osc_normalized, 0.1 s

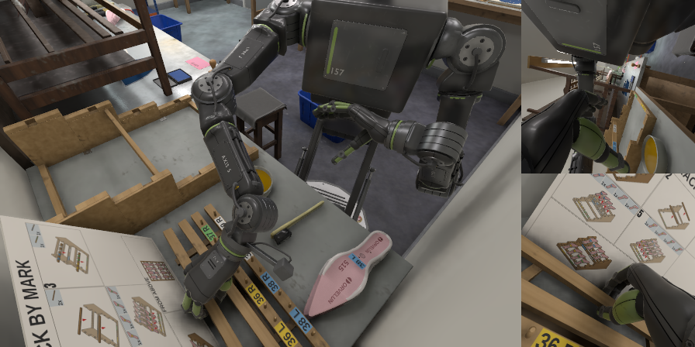R 681 -102 825, 17 -5 -98, 90 -40 18, 18, tips 16 31 127, 21 64 125, 4 63 124, -10 40 66, -22 39 60. L 274 -5 989, 20 -74 -64, 67 58 -46, 96, tips 15 12 123, 21 -106 124, 4 -106 125, -13 -107 122, -28 -104 102. Base. Camera 767 60 1387, -60 -30 -75, -44 90 -1

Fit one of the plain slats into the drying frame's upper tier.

[-0.005, 0.002, 0.093, 0.000, 0.000, 0.000, 0.94, 0.000, 0.000, 0.000, 0.000, 0.000, 0.000, 0.000, 0.000, 0.000, 0.000, 0.000, 0.000, 0.000, 0.000, 0.000, 0.002, 0.001, -0.001, 0.000, 0.000, 0.000, -1.00, 0.000, 0.000, 0.000, 0.000, 0.000, 0.000, 0.000, 0.000, 0.000, 0.000, 0.000, 0.000, 0.000, 0.000, 0.000, 0.000, 0.000, 0.000]
